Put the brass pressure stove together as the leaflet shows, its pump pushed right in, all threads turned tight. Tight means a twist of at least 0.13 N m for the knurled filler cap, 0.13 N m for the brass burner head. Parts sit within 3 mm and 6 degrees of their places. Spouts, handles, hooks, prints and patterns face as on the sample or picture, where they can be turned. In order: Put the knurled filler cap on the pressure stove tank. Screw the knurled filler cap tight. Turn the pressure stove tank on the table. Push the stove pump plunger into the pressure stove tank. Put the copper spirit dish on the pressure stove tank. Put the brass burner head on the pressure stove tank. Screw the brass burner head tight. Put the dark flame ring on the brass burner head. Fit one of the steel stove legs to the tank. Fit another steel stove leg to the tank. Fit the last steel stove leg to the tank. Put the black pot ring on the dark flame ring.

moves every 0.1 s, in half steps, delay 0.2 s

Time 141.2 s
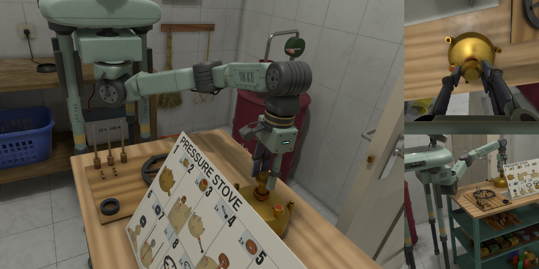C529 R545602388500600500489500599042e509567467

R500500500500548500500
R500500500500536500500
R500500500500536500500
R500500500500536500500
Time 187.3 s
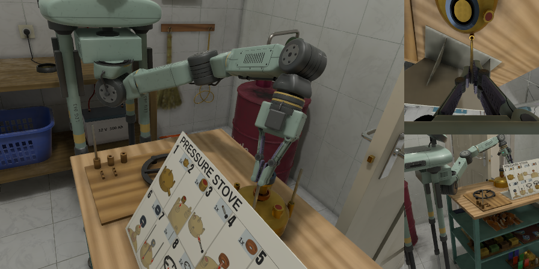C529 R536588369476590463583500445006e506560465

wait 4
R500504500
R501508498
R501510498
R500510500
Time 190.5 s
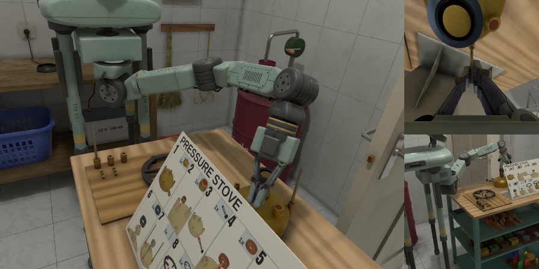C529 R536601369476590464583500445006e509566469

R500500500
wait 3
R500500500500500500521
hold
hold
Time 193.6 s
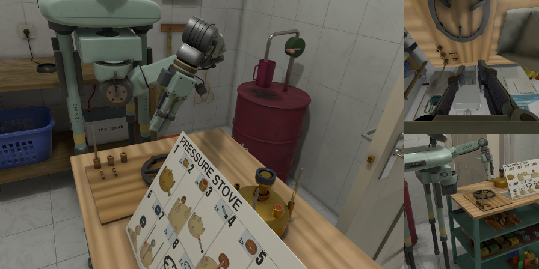C529 R471586420460590483537499407027e509561515

R398508541501524503500
R397510538501524503500
R400514536501522503500
R407518530501522503500
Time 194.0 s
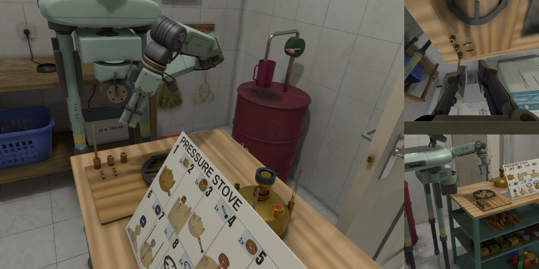C529 R450588429458590490521499402027e509560515

R420522521499518502500
R442524511499514502500
R464524506
R482518501
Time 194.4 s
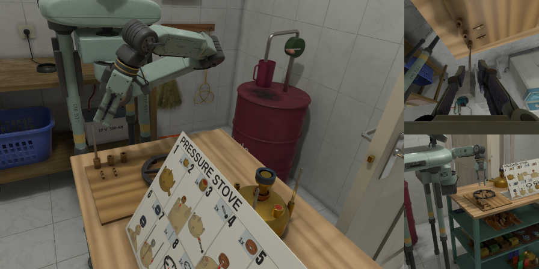C529 R433592434457590495508499400027e510559509

R494508499
hold
hold
hold
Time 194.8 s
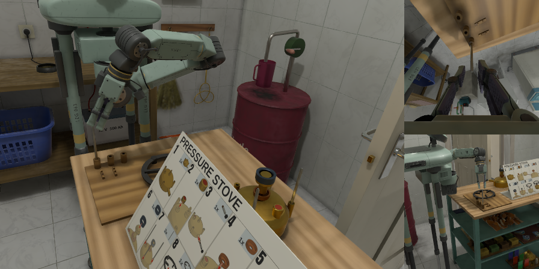C529 R431595434456590496507499400027e510559508

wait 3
R492518498e503506488
R484536497503500499500
R479540497
R483534499
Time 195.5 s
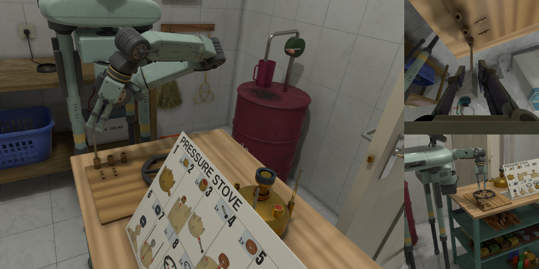C529 R429598434456590497507500400027e511560506

R487526500
R491520500
R494510499
hold
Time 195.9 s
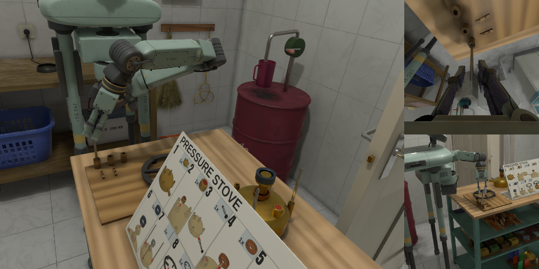C529 R426604434457590497507500400027e511559505

R500500500
hold
R502500501500500500473
hold
R500500500
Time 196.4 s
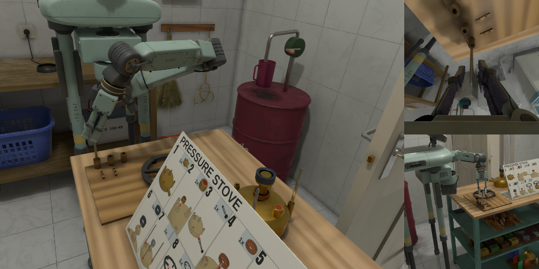C529 R426605434457590497507500400026e511559505

hold
hold
hold
hold
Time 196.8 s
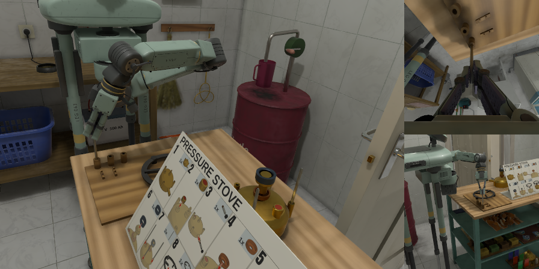C529 R426605434457590497507500400007e511559505

hold
R500496500
R500476500
R500454500
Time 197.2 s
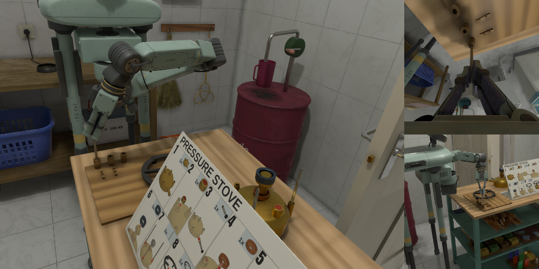C529 R426605434457590497507500400006e511559505

R505440498
R518434495
R547440489
R576450482502498501500e506516511
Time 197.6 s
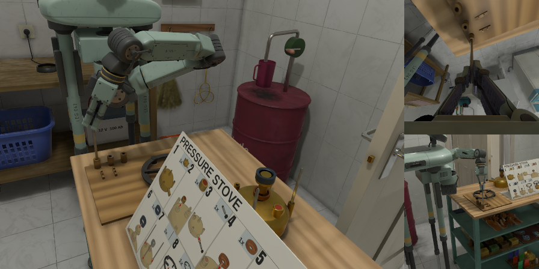C529 R428593433457590497507500400006e509556505

R595460475502496501500
R603470472500494500500
R603478472498494499500
R606482471499494497500
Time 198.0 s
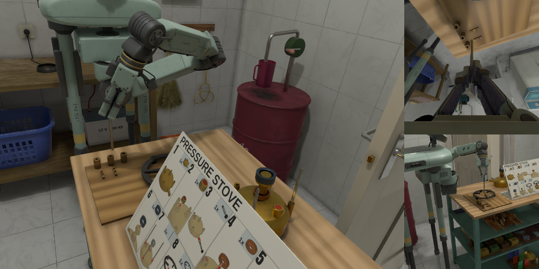C529 R446584429456590496510500400006e510559508

R608484470501494498500
R608486470501494498500
R606490471501494498500
R608492470499494497500
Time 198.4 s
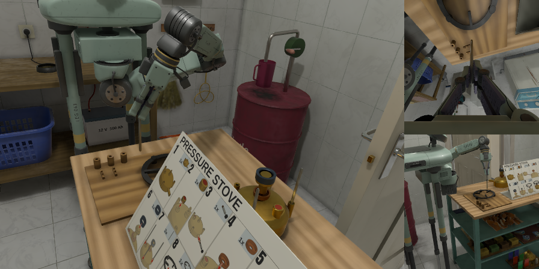C529 R468580423456590494514500401006e511561508

R606496470499494497500e507512475
R606498470501494498500
R606500470501494498500
R606502470499494497500
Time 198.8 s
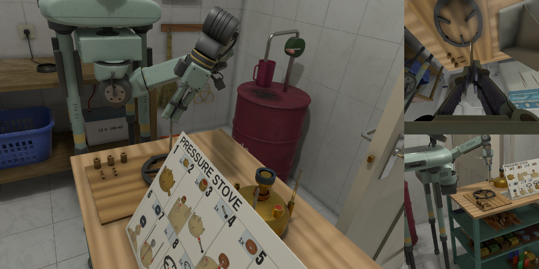C529 R491578417456590493518501402006e512563502

R608506470499494497500
R606510471501494498500
R604518471501494498500e493486453
R597524472499494497500e492486455
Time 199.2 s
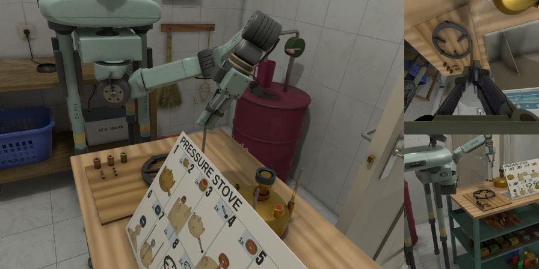C529 R513579411456590491522501402006e513564493

R583530478499494497500
R562536485500494496500
R538534489
R516524494
